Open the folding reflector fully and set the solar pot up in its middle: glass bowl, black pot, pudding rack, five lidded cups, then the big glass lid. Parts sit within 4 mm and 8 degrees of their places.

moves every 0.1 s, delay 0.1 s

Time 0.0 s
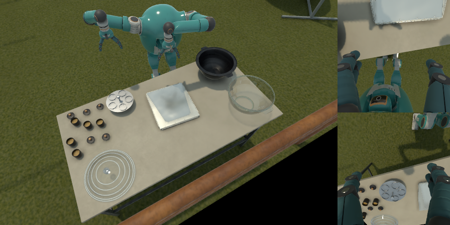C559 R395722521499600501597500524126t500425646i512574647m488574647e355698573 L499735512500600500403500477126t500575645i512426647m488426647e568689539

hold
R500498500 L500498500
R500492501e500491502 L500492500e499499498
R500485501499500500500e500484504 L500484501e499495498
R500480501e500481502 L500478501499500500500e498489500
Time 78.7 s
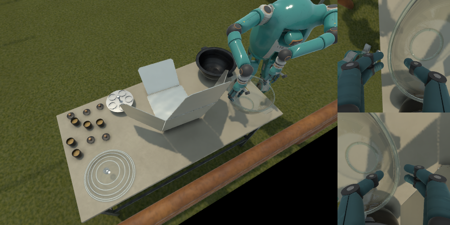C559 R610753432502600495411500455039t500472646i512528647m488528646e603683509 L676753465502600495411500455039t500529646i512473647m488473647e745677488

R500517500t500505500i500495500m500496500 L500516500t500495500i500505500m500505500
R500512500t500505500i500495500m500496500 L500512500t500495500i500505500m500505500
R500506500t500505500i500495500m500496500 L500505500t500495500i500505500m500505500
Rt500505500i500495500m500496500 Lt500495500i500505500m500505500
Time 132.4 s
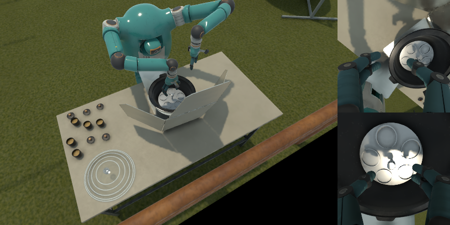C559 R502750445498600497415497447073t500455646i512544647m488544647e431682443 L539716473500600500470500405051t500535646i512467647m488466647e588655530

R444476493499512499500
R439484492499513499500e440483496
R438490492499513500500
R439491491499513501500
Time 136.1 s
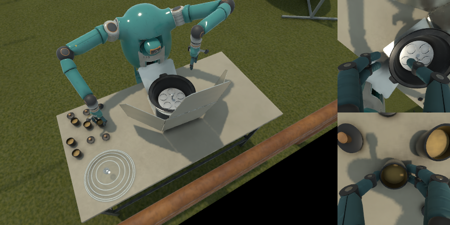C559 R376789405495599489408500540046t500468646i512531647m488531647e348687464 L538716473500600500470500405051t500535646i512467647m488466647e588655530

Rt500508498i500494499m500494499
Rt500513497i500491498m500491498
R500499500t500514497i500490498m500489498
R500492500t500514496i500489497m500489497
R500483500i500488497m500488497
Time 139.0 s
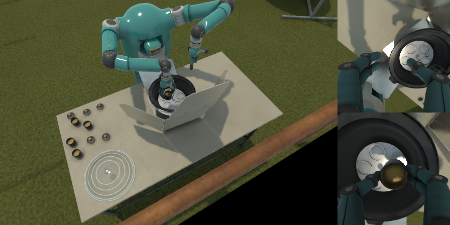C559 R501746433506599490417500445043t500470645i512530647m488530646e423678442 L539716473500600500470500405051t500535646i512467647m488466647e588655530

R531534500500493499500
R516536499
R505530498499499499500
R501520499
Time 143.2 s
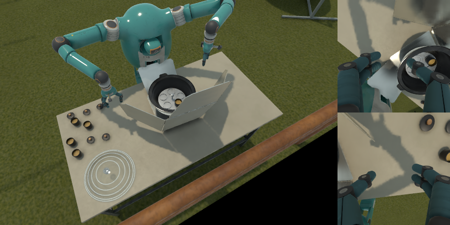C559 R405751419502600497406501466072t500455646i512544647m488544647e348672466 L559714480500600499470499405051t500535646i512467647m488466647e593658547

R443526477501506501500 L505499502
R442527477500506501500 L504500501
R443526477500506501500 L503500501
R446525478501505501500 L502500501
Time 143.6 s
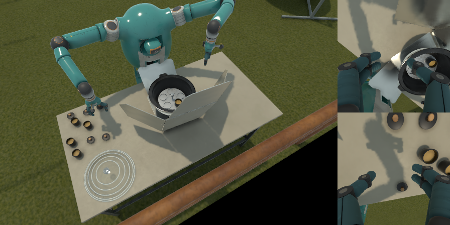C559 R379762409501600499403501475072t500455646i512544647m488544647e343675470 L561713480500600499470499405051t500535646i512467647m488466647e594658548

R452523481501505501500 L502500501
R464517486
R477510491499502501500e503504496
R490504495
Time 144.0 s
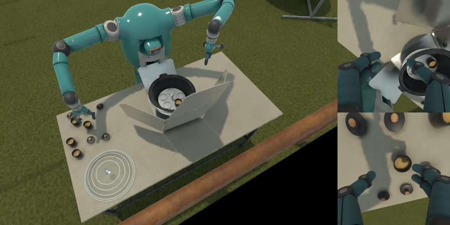C559 R358772402500600501402501481072t500455646i512544647m488544647e344681468 L562713481500600499470499405051t500535646i512467647m488466647e594658549

hold
R500500500500500500500
hold
hold
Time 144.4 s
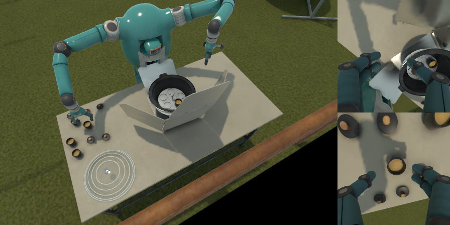C559 R356773401500600500402500482072t500455646i512544647m488544647e345681467 L562713481500600499470499405051t500535646i512467647m488466647e594658549

R499510502t500504500i500496500m500496500
R497521504t500505500i500495500m500495500
R497529504m500495500
R499531502t500505500i500495500m500495500
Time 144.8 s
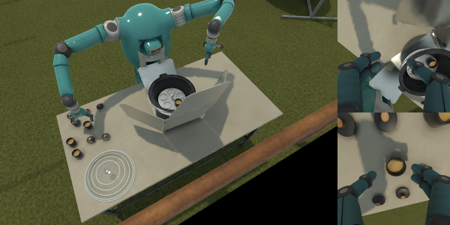C559 R355778402500600500402500482067t500457646i512542647m488542647e345683467 L562713481500600499470499405051t500535646i512467647m488466647e594658549

R500526500t500505500i500495500m500495500
R500518500t500505500i500495500m500495500
R500509500t500505500i500495500m500495500
R500503500t500505500i500495500m500495500
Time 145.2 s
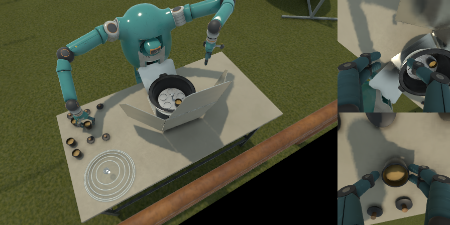C559 R354789402500600500402500482056t500463646i512536647m488537647e347689465 L562713481500600499470499405051t500535646i512467647m488466647e594658549

Rt500505500i500495500m500495500
Rt500505500i500494500m500495500
Rt500505500i500494500m500495500
Rt500501500i500499500m500499500
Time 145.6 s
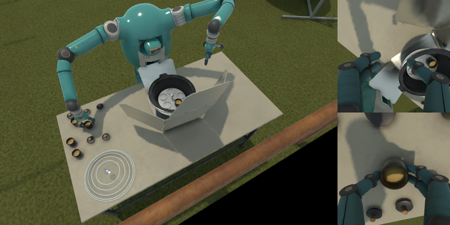C559 R354789402500600500402500482046t500468646i512531647m488531647e347690464 L562713481500600499470499405051t500535646i512467647m488466647e594658549

Rt500506499i500496499m500497499
Rt500511497i500492498m500493498
R500499500t500515496i500489497m500490498
R500493500
R501483500t500514496i500488497m500489498
R503468500
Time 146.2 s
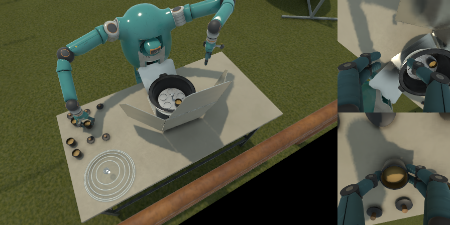C559 R354787402500600500402500482043t500470645i512530647m488530646e347689465 L562713481500600500470500405051t500535646i512467647m488466647e594658549

R506455502500498500500
R516448506500494500500
R528448510500490500500
R541457514501486500500
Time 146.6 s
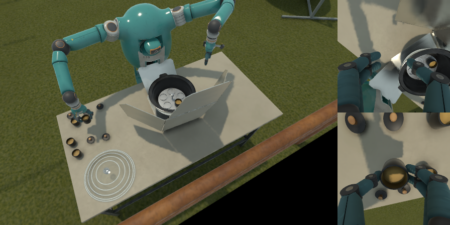C559 R360768404500600499403500476043t500470645i512530647m488530646e343679469 L562713481500600499470499405051t500535646i512467647m488466647e594658549

R551467517501483500500
R556474518500481500500e505488497
R558478518500480500500
R559480519501480500500
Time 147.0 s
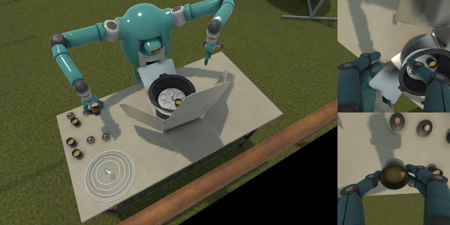C559 R382753410500600499412499452043t500470645i512530647m488530646e343673471 L562713481500600500470500405051t500535646i512467647m488466647e594658549

R559481519501480500500
R559482519500480500500
R559484519500480500500
R560486519501479499500e527500476
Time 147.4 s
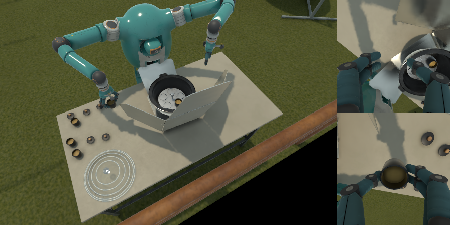C559 R409745418499600499431499427043t500470645i512530647m488530646e349672464 L562713481500600500470500405051t500535646i512467647m488466647e594658549

R560488519501479499500e532498475
R560490519500479500500
R561493519500480500500
R561496519500480500500
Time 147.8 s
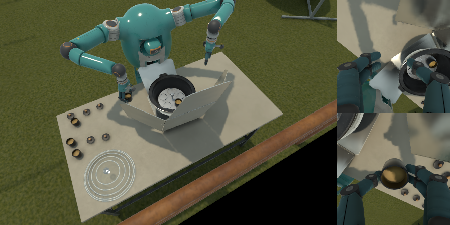C559 R435740426500600500458500409043t500470645i512530647m488530646e363672453 L562713481500600500470500405051t500535646i512467647m488466647e594658549

R561499519500479500500e551503478
R560502519500479500500e553503482
R560503519500480499500e555505486
R560506519500480499500e557507490
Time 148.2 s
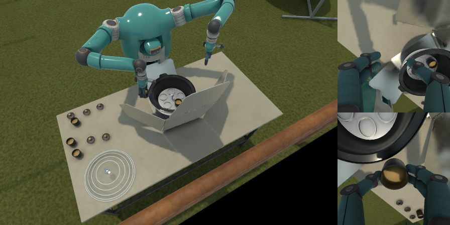C559 R463740434499600500488500401043t500470645i512530647m488530646e386674443 L562713481500600500470500405051t500535646i512467647m488466647e594658549

R561509520500479499500e560509495
R561509519500479500500e560509500
R561509519500479499500e561509505
R560512519500480499500 L500501500501500500500
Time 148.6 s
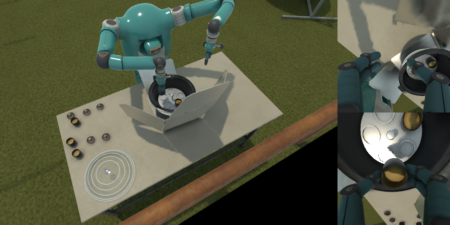C559 R490744442499600500520500402043t500470645i512530647m488530646e412677440 L562713481500600499470499405051t500535646i512467647m488466647e594658549

R559511518499480499500
R553517517499482499500
R545525514500485499500
R530532509500490500500
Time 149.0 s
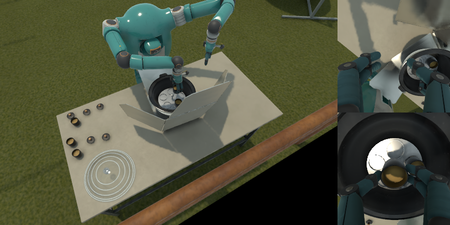C559 R515751450500600500547500412043t500470645i512530647m488530646e438682446 L562713481500600500470500405051t500535646i512467647m488466647e594658548

R515535504500495500500
R505529501500498499500
R501520500
R500510500
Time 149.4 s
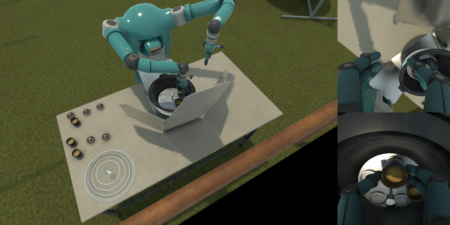C559 R521764452500600500554501416043t500470645i512530647m488530646e448691451 L562713481500600500470500405051t500535646i512467647m488466647e594658548

hold
hold
hold
R498500500499500499500
R497500500498500499500
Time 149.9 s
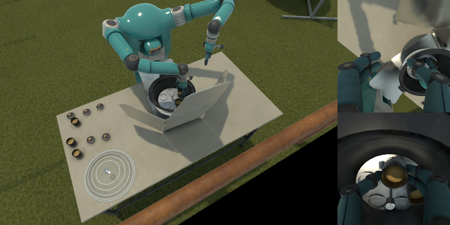C559 R521766452500600500554500416043t500470645i512530647m488530646e447692451 L562713481500600500470500405051t500535646i512467647m488466647e594658548

R497500500
R498500500499500499500
R499502499
R500503499
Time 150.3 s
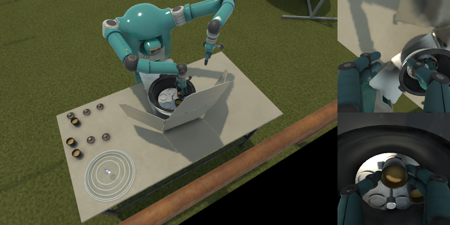C559 R520766452501600498554497416043t500470645i512530647m488530646e446692450 L562713481500600500470500405051t500535646i512467647m488466647e594658548

R500503500
R500503500
R500502500
hold
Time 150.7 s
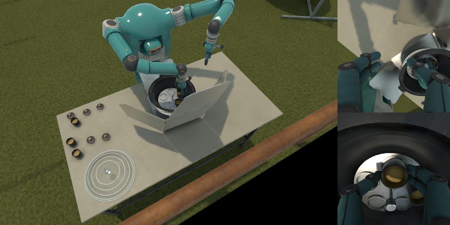C559 R520768452502600498554497416043t500470645i512530647m488530646e446693450 L562713481500600500470500405051t500535646i512467647m488466647e594658548

hold
R500499500
R499497500
R500497500501500500500
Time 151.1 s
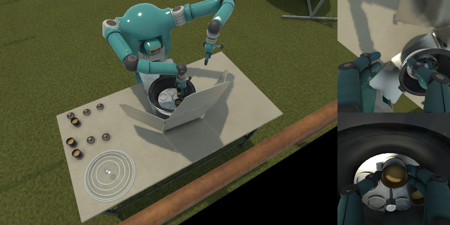C559 R520767452501600498554497416043t500470645i512530646m488530646e446693450 L562713481500600500470500405051t500535646i512467647m488466647e594658548

R500498500501500499500
R500501500
R500503500
R500504500
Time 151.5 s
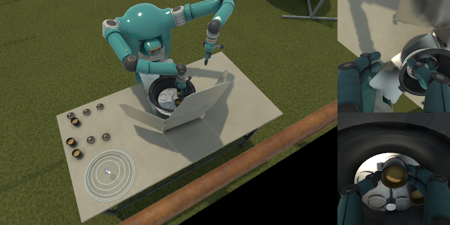C559 R520767452502600498554497416043t500470645i512530646m488530646e445693450 L562713481500600500470500405051t500535646i512467647m488466647e594658548

R500503500
R500502500
hold
hold
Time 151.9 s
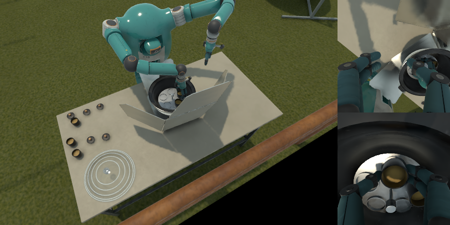C559 R520768452502600499554498416043t500470645i512530647m488530646e445693450 L562713481500600500470500405051t500535646i512467647m488466647e594658548

Rt500507499i500494499m500494499
Rt500500501i500499500m500499500
Rt500498500i500501500m500502500
Rt500497500i500503500m500503500
Rt500497499i500504500m500504500
Rt500492500i500508500m500508500
Rt500488500i500512500m500512500
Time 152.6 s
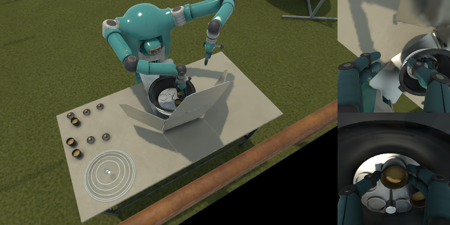C559 R520769452502600499554498416049t500467645i512533647m488533647e445694450 L562713481500600500470500405051t500535646i512467647m488466647e594658548

Ri500510500m500510500
hold
hold
hold
